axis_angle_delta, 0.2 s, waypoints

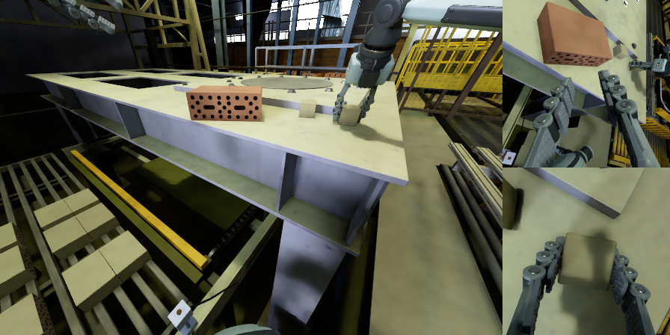R 610 -394 1024, 37 -20 -91, -47 -88 0, 49. L 605 174 1242, 42 -72 -55, -19 -67 72, 33. Camera 156 -16 1170, 82 -15 -55, -17 -98 0

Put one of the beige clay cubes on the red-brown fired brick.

right position: 0.3 0.7 1.4; gripper: 3.9
left position: 0.6 -0.1 -0.4; rotation: -0.04 0.63 0.77 3.2; gripper: 2.0
